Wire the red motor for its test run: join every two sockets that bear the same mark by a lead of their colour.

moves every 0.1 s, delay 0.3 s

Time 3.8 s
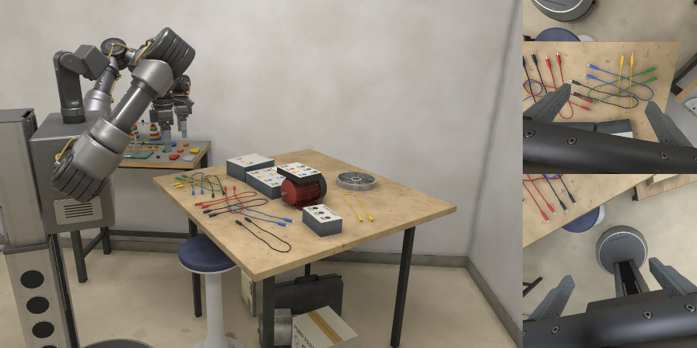C520 R424595578500600500532500405110e445516518 L416611686500600500468500595110e355527681

hold
R500498500 L500498500
R500494500e500494500 L500494500e500494500
R500488499e500488500 L500487500e500487500
R500482499e501481500 L500481499e500481500
R500476499e500477499 L500476499e500477500
R500471500e498473499 L500471499e500474498
R500471500e498474499 L500471500e500474498
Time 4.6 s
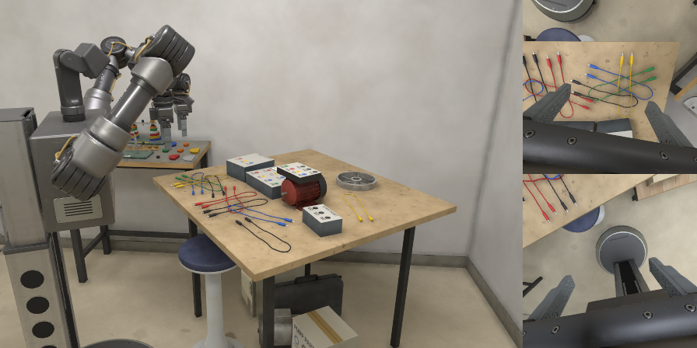C520 R424592579500600500532500405110e445514518 L417609687500600500468500595110e355525681

R500475500e499476500 L500474500e500476499
R500476500e500477500 L500477500e500477500
R500477500e500476500 L500477500e500477500
R500476500e500476500 L500477500e500477500
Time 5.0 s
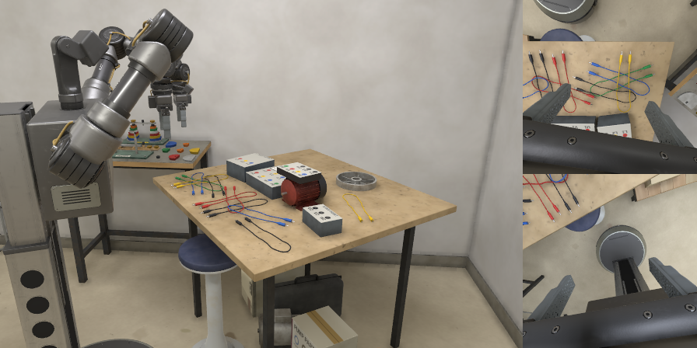C520 R424582578500600500532500405110e444505518 L417598686500600500468500595110e355515680

R500478499e500477500 L500478499e500477500
R500477499e500477500 L500477499e500477500
R500478499e500477500 L499477500e500477500
R500477500e500477500 L500477500e500477500
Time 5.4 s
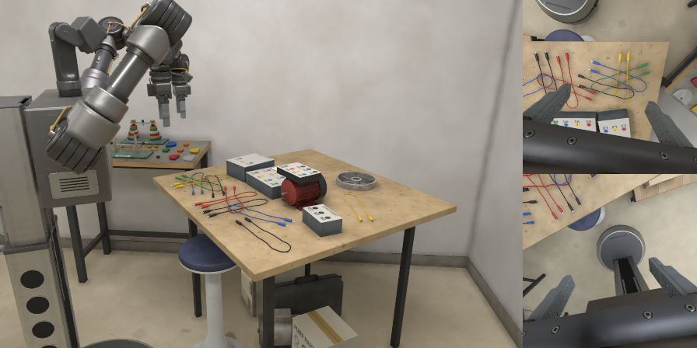C520 R424573578500600500532500405110e444496517 L417589686500600500468500595110e355506680

R500478500e500478501 L500478500e500478500
R500478500e501479501 L500479500e500479501
R500477500e500477500 L500477500e500478500
R500477500e500477500 L500477499e500477500
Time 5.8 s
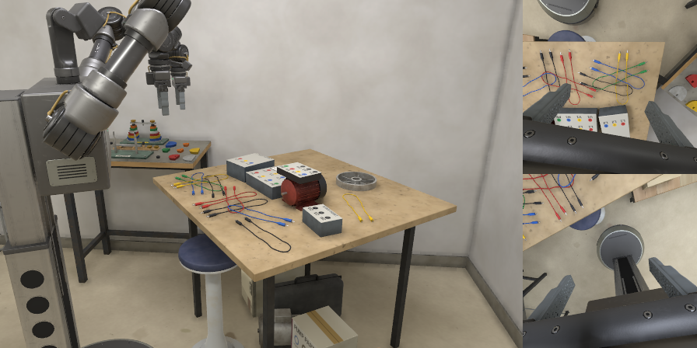C520 R424564578500600500532500405110e444486517 L416580686500600500468500595110e355497680

R500478500e500477500 L500477499e500477500
R500480499e502479501 L500480499e500478501
R500485499e503481502 L500484500e501481503
R500491500e503488502 L500491500e501488502
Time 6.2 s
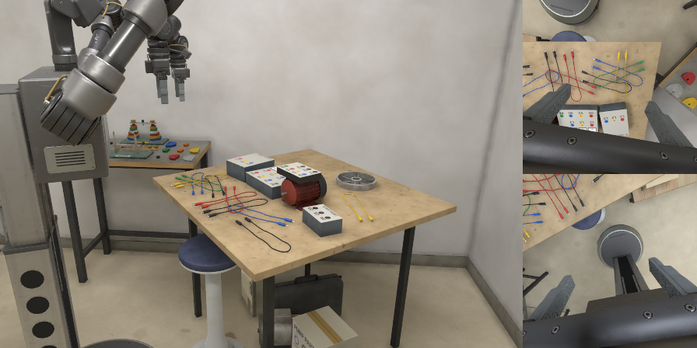C520 R424555578500600500532500405110e444478517 L417571686500600500468500595110e355488680

hold
hold
hold
hold
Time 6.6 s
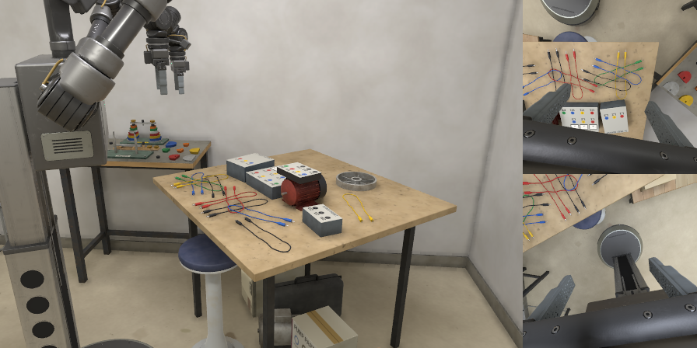C520 R424549578500600500532500405110e445471518 L417565686500600500468500595110e355481681

hold
hold
L500499500 B500500497
B500500490
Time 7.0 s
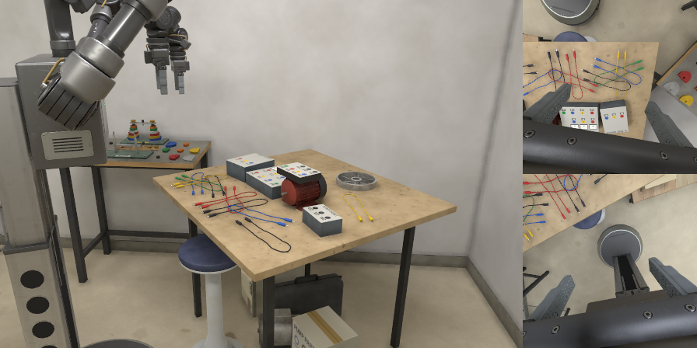C520 R424549579500600500532500405110e445471518 L417565686500600500468500595110e355481681

B500500481
B500500473
L502499498 B500500465
R501499498 B500500457
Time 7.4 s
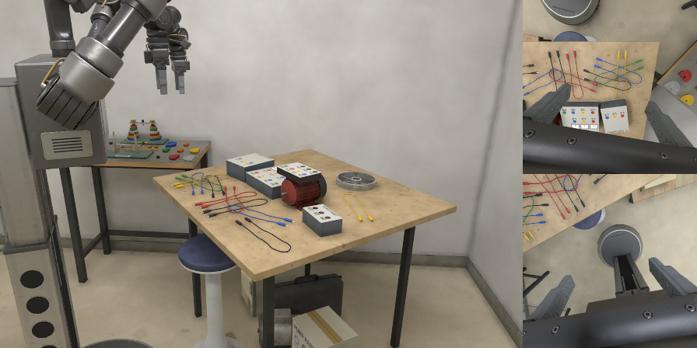C520 R424549578500600500531500405110e445471517 L418565686500600500469500595110e357481681

B500500450
B500500445
R500500499 B500500439
L501500499 B500500433
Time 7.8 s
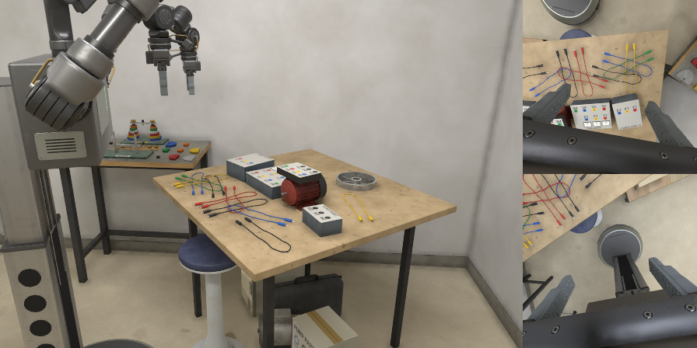C520 R428549571500600500522500402110e442471509 L432565679500600500478500598110e370481680

B500500427
L501499498 B500500422
R500500498 B500500419
B500500416
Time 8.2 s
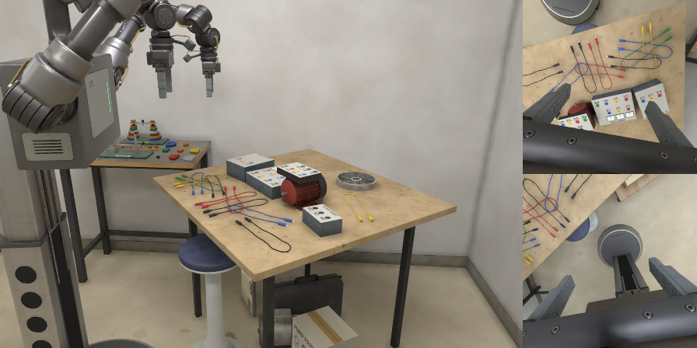C520 R432549558500600500505500400110e436471494 L454565664500600500495500600110e394481675

B500500414
B500500412
B500500412
B500500411
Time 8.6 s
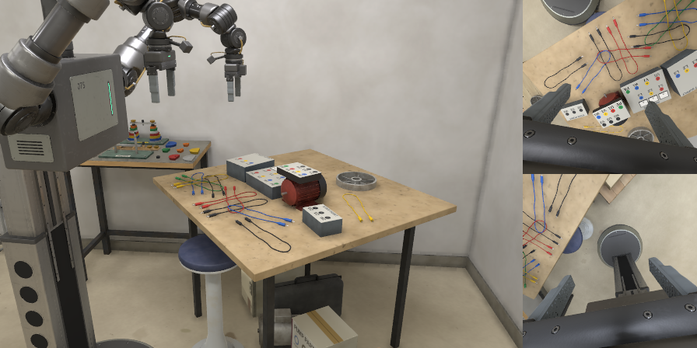C520 R434549539500600500482500402110e423471476 L480565637500600500518500598110e424481662

B500500413
B500500414
B500500416
B500500420
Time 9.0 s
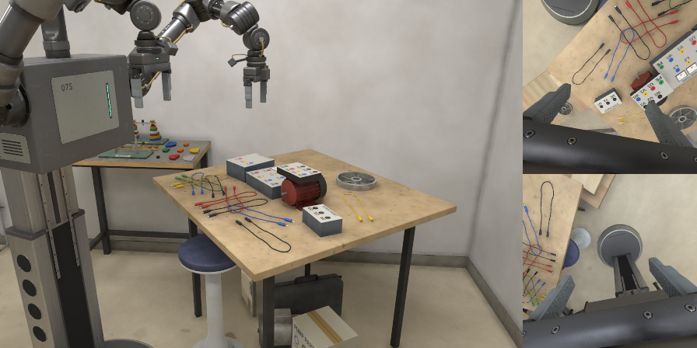C520 R431549520500600500458500409110e404471461 L500565603500600500542500591110e452481641

B500500424
B500500429
B500500433
B500500439
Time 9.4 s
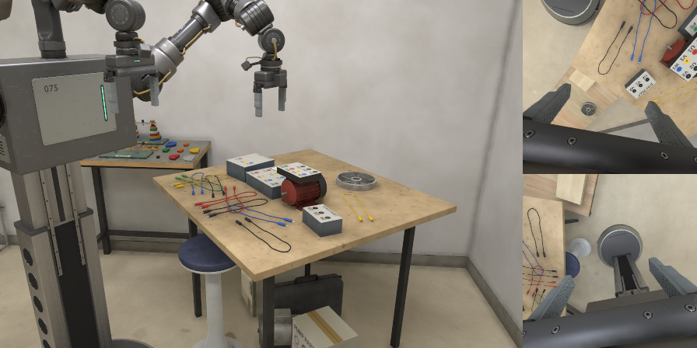C520 R424549502500600500437500422110e384471452 L511565566500600500563500578110e473481615

L499500501 B500500445
B500500453
L500500502 B500500460
B500500468
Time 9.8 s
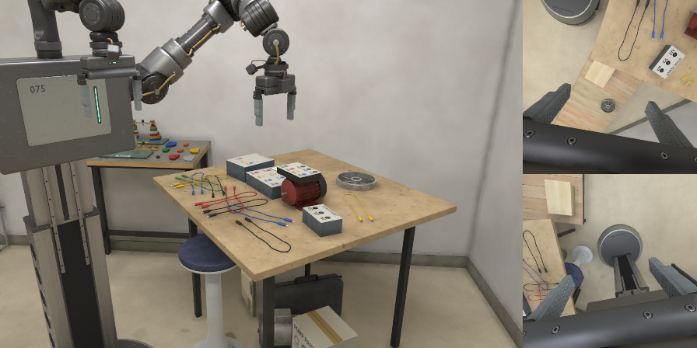C520 R415549489500600500423500436110e366471448 L513565535500600500577500564110e485481590

B500500475
R501500501 B500500483
R501500501 L500500502
hold
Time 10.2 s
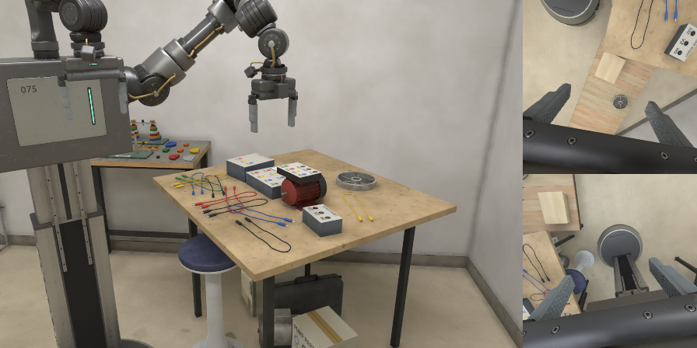C520 R408549482500600500416500446110e355471447 L511565517500600500584500555110e490481575

hold
hold
hold
hold
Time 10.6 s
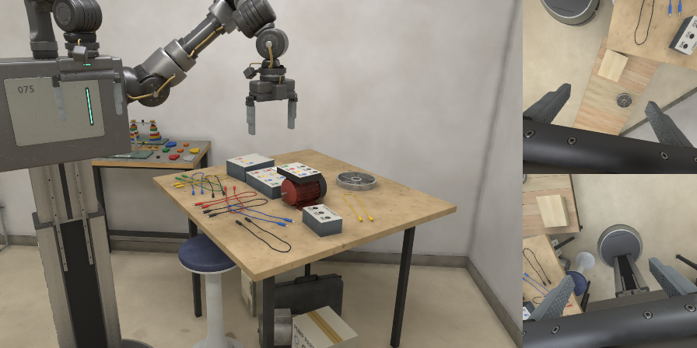C520 R406549481500600500414500448110e352471447 L510565512500600500585500552110e491481571

L498505505501506500460
L497512512501513501460
L496517518502518502460
L496519521502520502460
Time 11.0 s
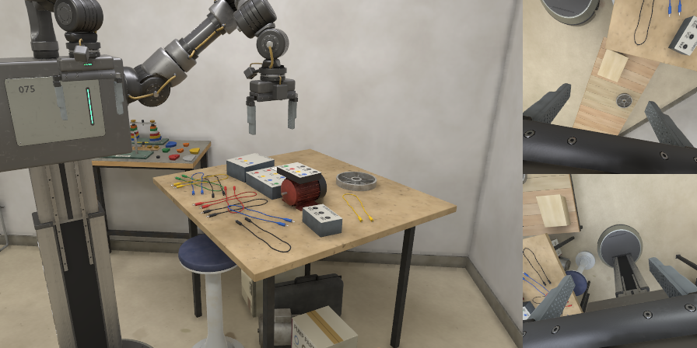C520 R407549481500600500415500448110e352471447 L510565513500600500585500552110e491481571

L496519522502521502460
L495518521501521502462
L494518521501521502500
L494518521502521502500
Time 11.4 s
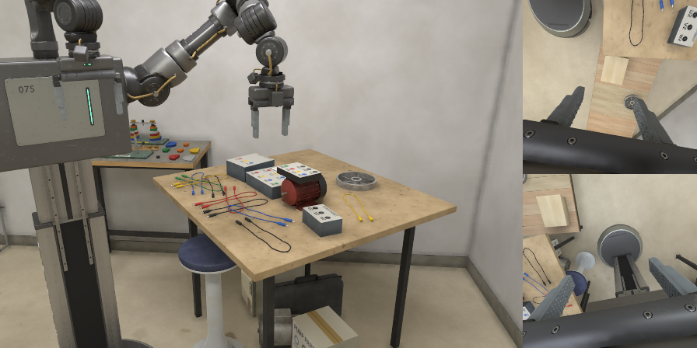C520 R407549481500600500415500448110e352471447 L509571518498600502594501533065e493483575

L495518522502521503500
L496518522502521503500
L495518521501521503500
L495518521501520503500
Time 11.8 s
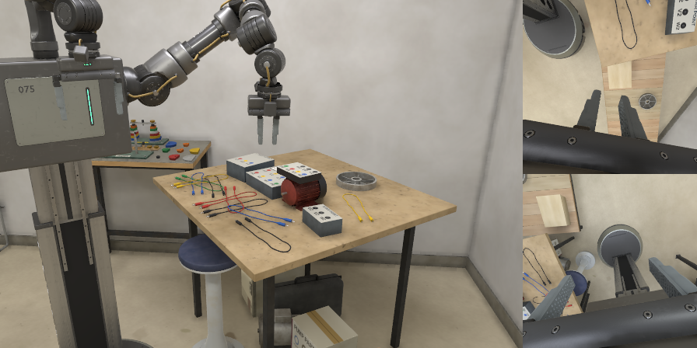C520 R407549481500600500415500448110e352471447 L507578527497600504600503505027e494488581

L494518522501520503500
L495518523501521503500
L495518523501521503500
L495518523501521504500e498503509
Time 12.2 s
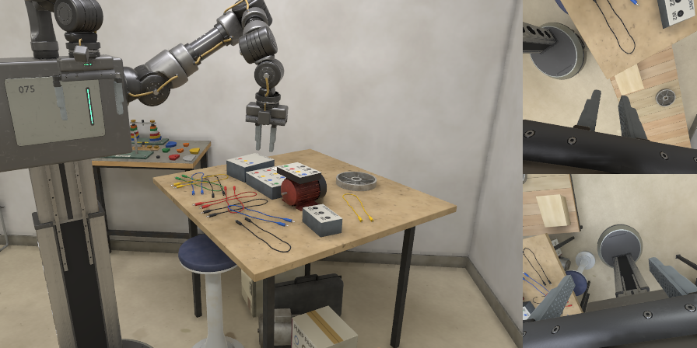C520 R407549481500600500415500448110e352471447 L505585535494600507597507477027e496492586

L495518523501521504500e498502508
L495518523500521504500e498504510
L494518523500521504500e501511513
L495518523500520504500
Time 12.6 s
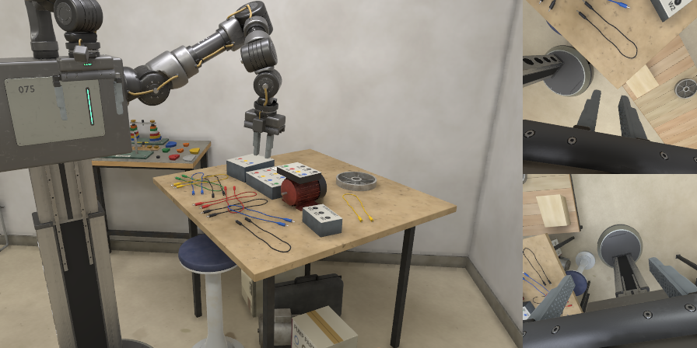C520 R407549481500600500415500448110e352471447 L503592544492599510586512451027e497497591

L495518523500520504500
L495519523500520504500
L495519523500521504500
L495519524500521505500
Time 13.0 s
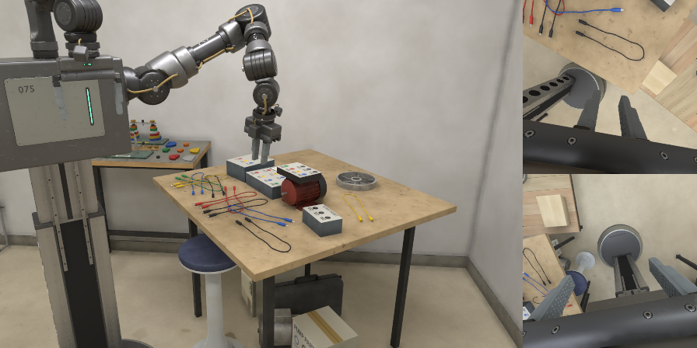C520 R406549481500600500415500448110e352471447 L501600553490599513568516429027e496500596

L494519524500521505500
L494520523500520505500
L495520524500520505500
L495520524499520505500
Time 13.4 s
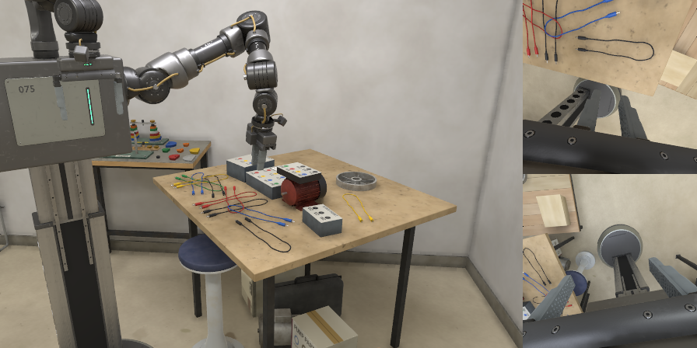C520 R407549481500600500415500448110e352471447 L499607562488598516545520413027e496504600

L495521524499521505500
L494521523499521505500
L495522524499521506500
L495522524499520506500
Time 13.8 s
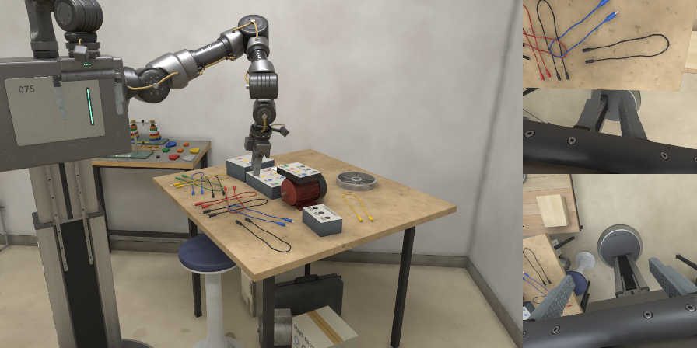C520 R407549481500600500415500448110e352471447 L497615571486597519518521404027e496507603

L495523524499520506500
L495524524499520506500
L495525524498520506500
L494526524498520506500
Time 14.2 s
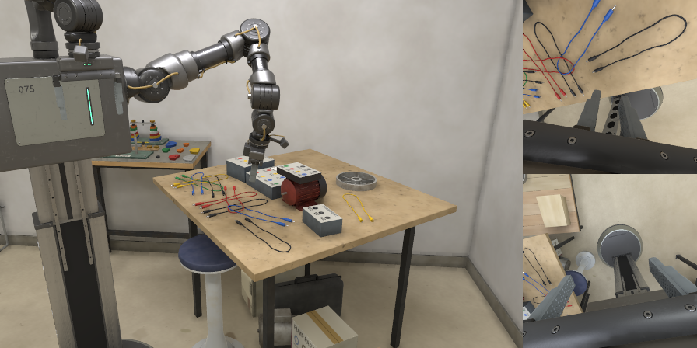C520 R407549481500600500415500448110e352471447 L495624580484596521489520403027e497511605

L495527524498520506500
L494528523499520507500
L495530524499520507500
L495533524498520507500
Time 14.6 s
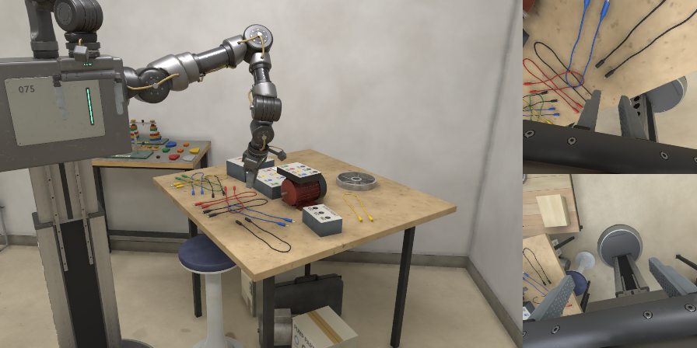C520 R407549481500600500415500448110e352471447 L493634590482595524462516409027e498515605

L495536524497520507500
L494538523498519507500
L495536520498517506500
L497531515498513504500
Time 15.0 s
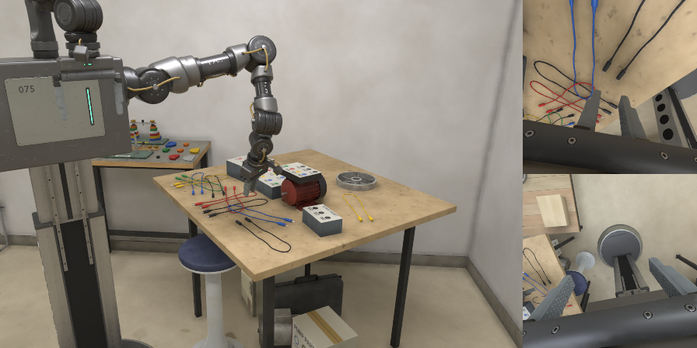C520 R407549481500600500415500448110e352471447 L491646599480594527438509422027e500524605

L498520509499508502500
hold
hold
L500499500500500500500
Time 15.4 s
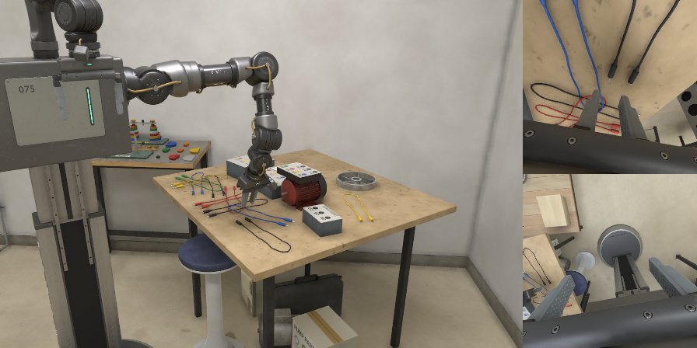C520 R407549481500600500415500448110e352471447 L489660607478593529421501438027e502536606

hold
hold
L502507498505500503500
L503514497510500507500
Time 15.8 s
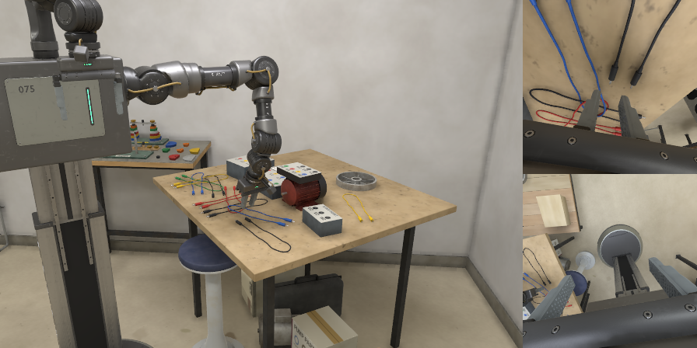C520 R406549481500600500415500448110e352471447 L489662608478593529420500440027e502538606

L503522495513500510500
L502524496513500510500
L501524496509500507500
L499521497505500503500
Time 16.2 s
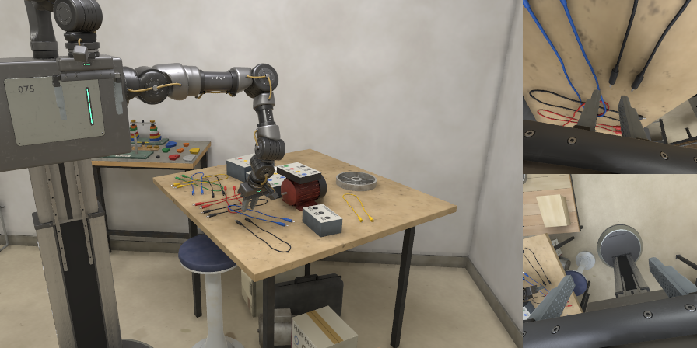C520 R406549481500600500415500448110e352471447 L490665607473589537420500440027e502545606

L499513499
hold
hold
L500500500500501500472
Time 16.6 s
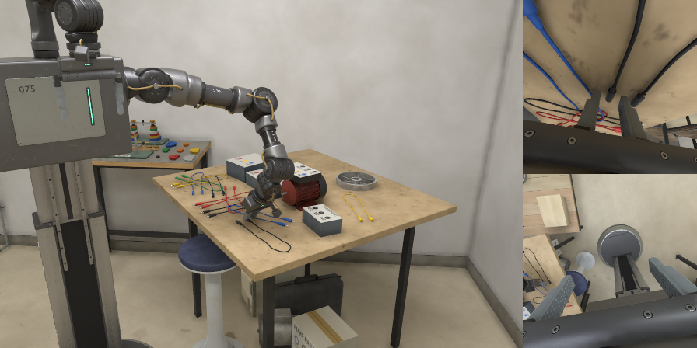C520 R407549481500600500415500448110e352471447 L490674606465582546420499440027e501564603

hold
L500500500500500500500
hold
hold
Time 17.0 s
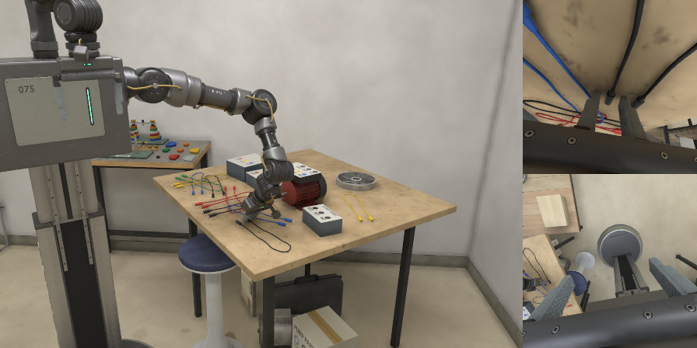C520 R407549481500600500415500448110e352471447 L490675606466582546419500441026e500566602

hold
L500497500
L503483499501499497500
L508469498502497493500
L514463497503495488500
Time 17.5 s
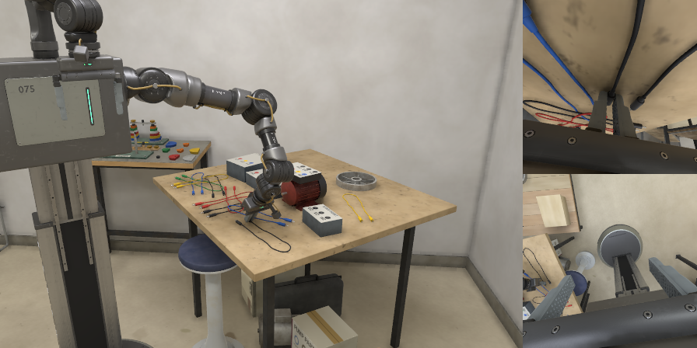C520 R407549481500600500415500448110e352471447 L490675606466582546420500441010e500566602

L517467496504493484500
L521473495504492482500
L522478495503491481500
L523482495502491482500
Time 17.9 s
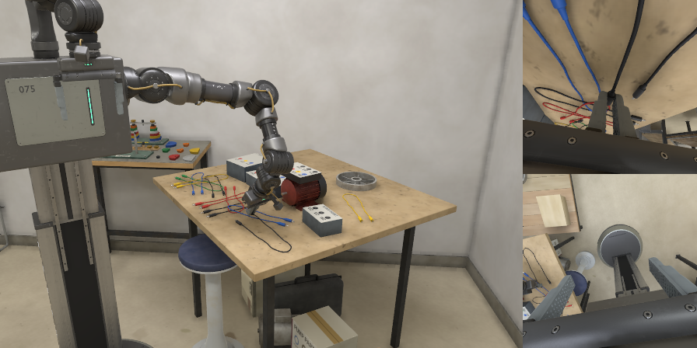C520 R407549481500600500415500448110e352471447 L493666605472584547422508438010e502557604

L523483495501491482500
L523484495501492482500
L524485494501492481500
L524486494500492481500
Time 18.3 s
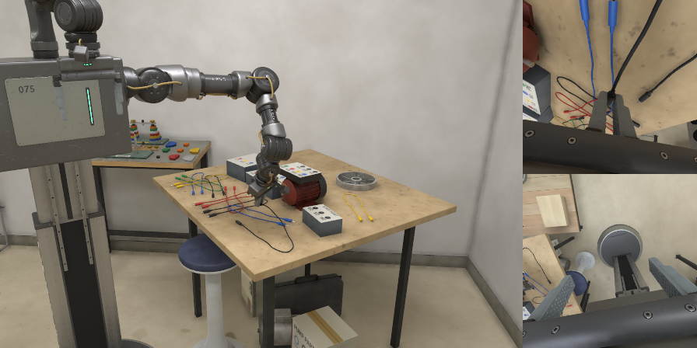C520 R407549481500600500415500448110e352471447 L501656603487587548434529430010e502547605

L524487494499491481500
L524488494498491481500
L524488494498492481500
L524489494497492482500
